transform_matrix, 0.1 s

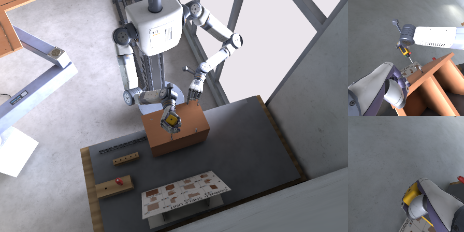R 718 -208 443, 97 24 9, 22 -96 19, 0, tips 24 50 101, 20 49 118, 6 30 86, -8 26 86, -23 38 100. L 514 -36 225, 51 -61 -61, -46 41 -79, 0, tips 21 -44 80, 17 -49 125, 6 -44 74, -10 -40 66, -23 -38 59. Base. Camera 1052 -410 1412, -38 20 -90, 46 89 0
right matrix: -0.135 0.222 0.966 0.718 0.160 -0.957 0.243 -0.208 0.978 0.187 0.094 0.443; gripper: 0.000; thumb: 0.024 0.050 0.101; index: 0.020 0.049 0.118; middle: 0.006 0.030 0.086; ring: -0.008 0.026 0.086; little: -0.023 0.038 0.100
left matrix: -0.729 -0.462 0.505 0.514 -0.681 0.409 -0.608 -0.036 0.075 -0.787 -0.612 0.225; gripper: 0.000; thumb: 0.021 -0.044 0.080; index: 0.017 -0.049 0.125; middle: 0.006 -0.044 0.074; ring: -0.010 -0.040 0.066; little: -0.023 -0.038 0.059
base: 0.000 0.000 0.000

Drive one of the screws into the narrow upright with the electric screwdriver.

right matrix: -0.121 0.212 0.970 0.722 0.147 -0.963 0.228 -0.210 0.982 0.170 0.085 0.429; thumb: 0.026 0.077 0.079; index: 0.020 0.035 0.111; middle: 0.006 0.029 0.076; ring: -0.007 0.020 0.073; little: -0.019 0.034 0.097
left matrix: -0.728 -0.470 0.499 0.516 -0.681 0.414 -0.604 -0.037 0.077 -0.780 -0.622 0.219; thumb: 0.021 -0.045 0.080; index: 0.017 -0.040 0.122; ring: -0.010 -0.041 0.067; little: -0.022 -0.039 0.060
